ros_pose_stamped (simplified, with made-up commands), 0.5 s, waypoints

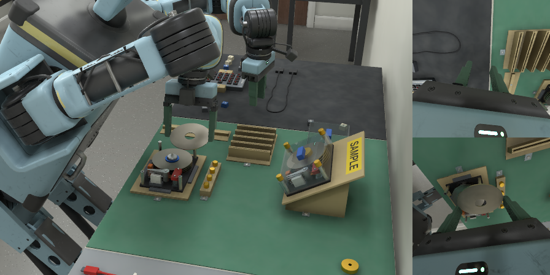R 312 -1 95, 1 -25 -97, 100 0 1, 93. L 429 266 72, 0 0 -100, -26 -97 0, 41. Base. Camera 619 -1102 765, -20 83 -51, 97 23 0
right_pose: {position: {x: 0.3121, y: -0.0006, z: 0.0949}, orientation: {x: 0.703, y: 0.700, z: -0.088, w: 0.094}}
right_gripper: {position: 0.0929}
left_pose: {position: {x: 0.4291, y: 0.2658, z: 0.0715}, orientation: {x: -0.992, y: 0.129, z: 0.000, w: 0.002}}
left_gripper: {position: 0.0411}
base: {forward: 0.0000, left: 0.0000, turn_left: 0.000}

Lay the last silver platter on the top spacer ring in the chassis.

right_pose: {position: {x: 0.2719, y: -0.0217, z: 0.0598}, orientation: {x: 0.689, y: 0.692, z: -0.152, w: 0.154}}
right_gripper: {position: 0.0829}
left_pose: {position: {x: 0.4292, y: 0.2657, z: 0.0715}, orientation: {x: -0.992, y: 0.129, z: -0.001, w: 0.002}}
